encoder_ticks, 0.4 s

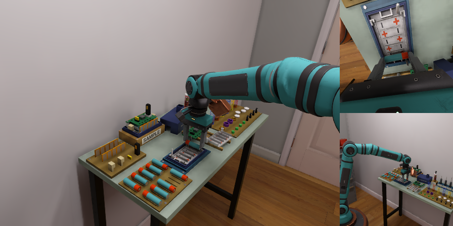R joints 20 10 101 0 69 61, 698 -236 833, 0 0 -100, 99 15 0, 63. Camera 201 407 1348, 63 -64 -45, -69 -72 6
2280,2164,3199,2050,2829,2741,63

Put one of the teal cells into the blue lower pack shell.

2280,2166,3202,2047,2822,2742,60
